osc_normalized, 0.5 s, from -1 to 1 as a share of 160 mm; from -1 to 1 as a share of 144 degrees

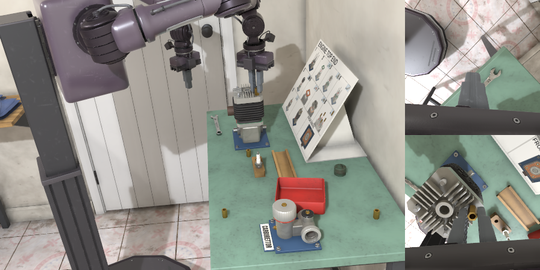R 548 -58 206, 0 0 -100, 48 -88 0, 14. L 425 252 151, 0 0 -100, 97 25 0, 0. Base. Camera -99 -1223 755, 31 83 -47, 91 -41 -11

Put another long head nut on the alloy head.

[0.000, 0.000, 0.006, 0.000, 0.000, 0.000, 0.42, 0.000, 0.000, 0.000, 0.000, 0.000, 0.000, 0.99, 0.000, 0.000, 0.000]
